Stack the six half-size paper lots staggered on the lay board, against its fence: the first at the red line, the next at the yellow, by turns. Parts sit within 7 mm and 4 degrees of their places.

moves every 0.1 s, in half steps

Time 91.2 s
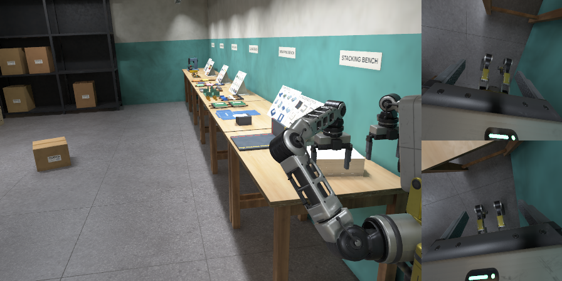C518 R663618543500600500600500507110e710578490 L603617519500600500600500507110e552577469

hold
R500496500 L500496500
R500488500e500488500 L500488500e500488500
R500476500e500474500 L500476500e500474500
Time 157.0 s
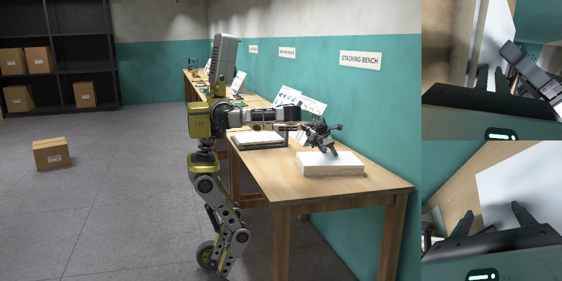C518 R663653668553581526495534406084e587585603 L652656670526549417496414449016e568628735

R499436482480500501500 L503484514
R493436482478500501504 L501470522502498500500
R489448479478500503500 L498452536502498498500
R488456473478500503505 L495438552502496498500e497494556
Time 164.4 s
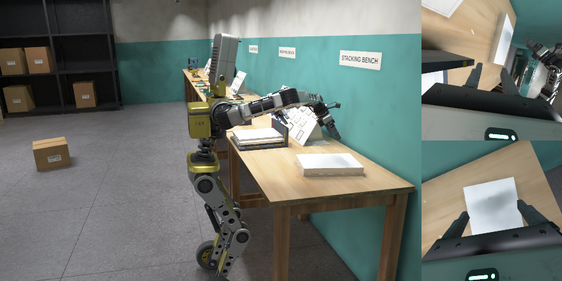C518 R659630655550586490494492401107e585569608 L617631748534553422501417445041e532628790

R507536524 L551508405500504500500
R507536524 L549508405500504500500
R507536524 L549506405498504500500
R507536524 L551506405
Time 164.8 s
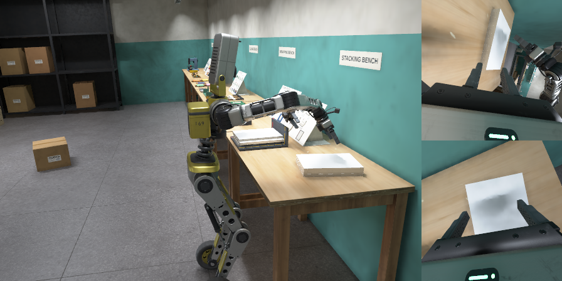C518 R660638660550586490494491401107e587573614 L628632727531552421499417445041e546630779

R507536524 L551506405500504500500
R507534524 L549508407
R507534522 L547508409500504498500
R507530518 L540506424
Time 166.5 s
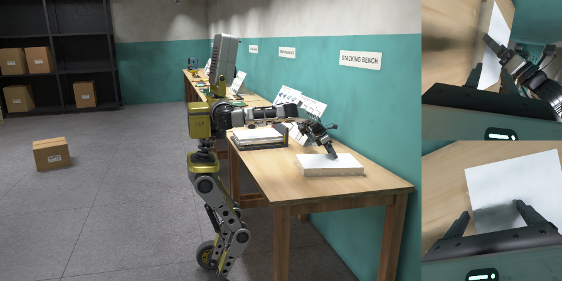C518 R663662669550586490494492401102e589589626 L645646696528551418497416447041e561631758

R498528492498500500495 L500504496
R500530492 L500502496
R500532496500500504495 L502504496
R500532496 L504502494
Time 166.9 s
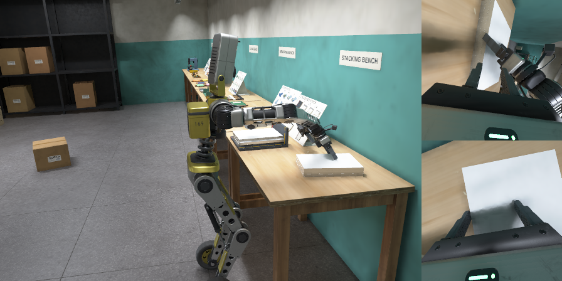C518 R663663669551585487494488401095e589590627 L644647696528551418497416447041e561632757

R498532498504500504495 L504502494
L504502496
R498532498506500504495 L504504496
R500530496512500503500 L504504494
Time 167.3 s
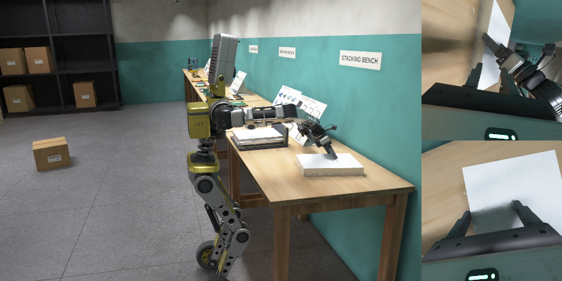C518 R663663669551585487494488401094e589590627 L644646694528551418497416447041e561632757

R500526496520500503500
R498522496528500502500 L504502496
R498520498532500502504 L504502494
R498522498534498502500 L505506488
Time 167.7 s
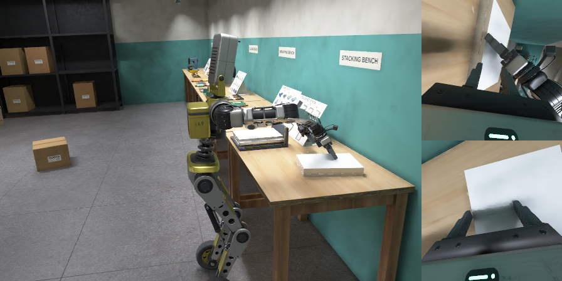C518 R663661668552585496494499400092e590588620 L644647694528551418497416447041e561632756

R498522498534498502504e497508450 L509514481
R498522498536498502500 L513518475
R498524498538498502504 L514520469
R498524498538498502500 L516526461
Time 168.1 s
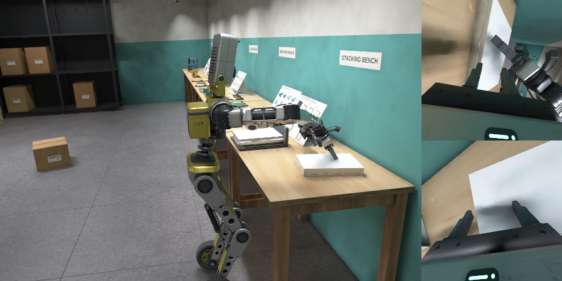C518 R663659667553583516495522403087e589587609 L646649688528551418497416447041e562632752

R498528500536498502504 L517532453
R498530502526498503500 L521536447
R498534504514500505504 L523538445500500500493
L521536449
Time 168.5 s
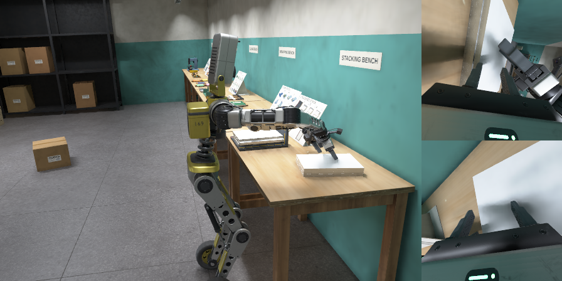C518 R663658667554580527495535407081e587588603 L650656677527550418497415447039e566631742

R498536504506500506504 L518530457
L513520473
R498536500506500504504 L507512488500500500466
L506506496
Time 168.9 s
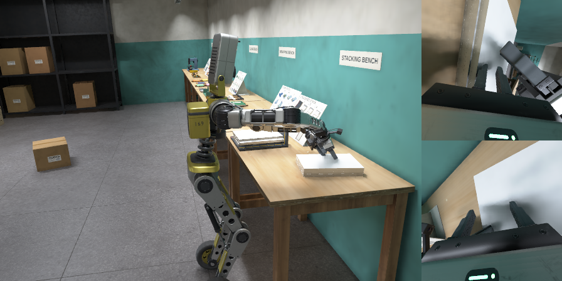C518 R663658667554579528496536407077e587589603 L652660671528551418497415447020e568629735

R496536498504500506504
L504504500
R496536496502500506504 L504502500
hold
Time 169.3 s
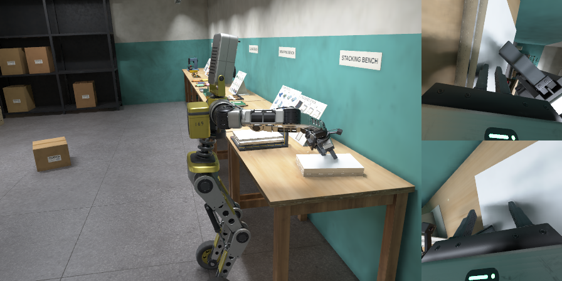C518 R663658668554579530496538408072e587589603 L652660671528550418497415447016e568629735

hold
R498524492496502506510
R497510490492502506513
R499484484486502505500 L506500500
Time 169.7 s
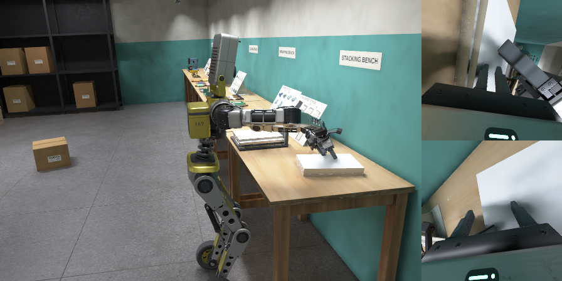C518 R663657669553579529496537407081e588588604 L652660670527550418496415447016e568629735

R499460474482502503511 L504496506
R499438482480500501500 L503484512
R495436480478500501504 L501472520502496500500
R491446476478500501500 L498454534502496500500
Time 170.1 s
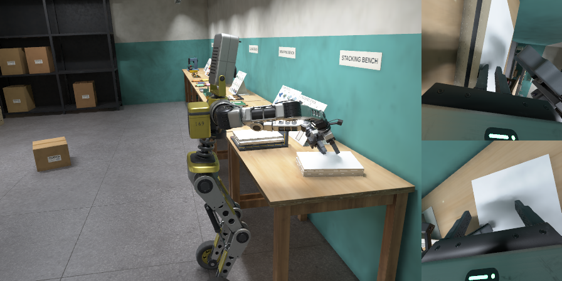C518 R663647664552584515495521402098e587580604 L652657672528551419497416446016e568629737

R488456473480500503504 L495440550502496500500
R489460475480500503500 L494430564502496500500
R489460475480500503504 L492424573502494498500e494486566
R489460475482500503500 L492420577502494498500e492480567
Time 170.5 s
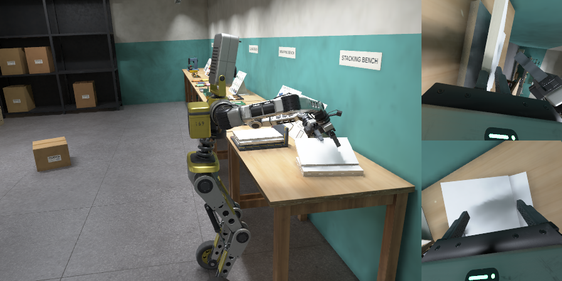C518 R660637658551586503495506400106e585573604 L651644686531554422500418443016e566627750

R488460473482500503503 L492420577502494498500e493478560
R489462475482500501500 L492420577500494500500e491476555
R489464479486502501500 L490420577500494500500
R489470483490502501500 L480426575500494498500
